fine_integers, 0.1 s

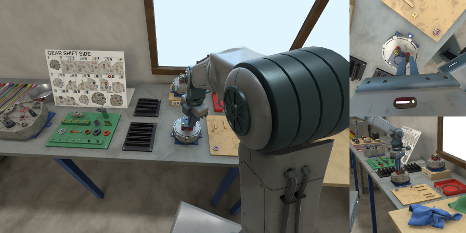R 438 265 116, 0 0 -100, -58 -82 0, 9. Base. Head 21 46. Camera -2 179 617, 65 24 -72, 35 -94 0
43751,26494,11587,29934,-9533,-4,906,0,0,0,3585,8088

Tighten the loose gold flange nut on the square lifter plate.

43871,26441,11578,26446,-16955,-3,6,2,1,-3,3562,8089
